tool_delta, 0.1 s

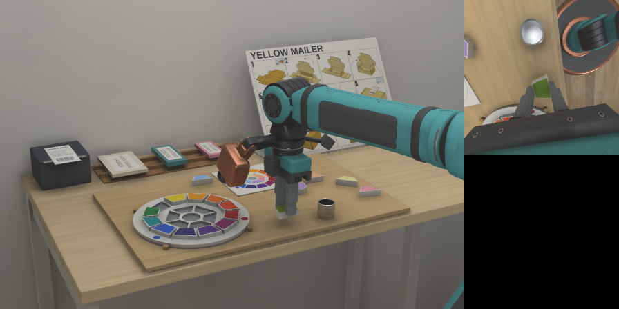R 110 611 1305, 0 100 0, 45 0 -89, 31. Camera 667, 0 36 93, 100 0 0

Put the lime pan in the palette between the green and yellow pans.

R464470487500500551469
